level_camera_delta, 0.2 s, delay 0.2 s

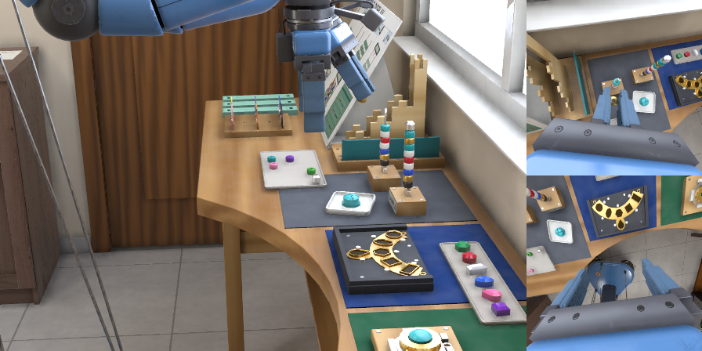R 61 326 1136, 2 100 0, 2 0 -100, 94. L 171 375 1446, 52 83 -19, -34 0 -94, 16. Base. Camera 553, -1 35 94, 100 3 0

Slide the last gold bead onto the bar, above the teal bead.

R500500500 L505496493500500500484 B500500500
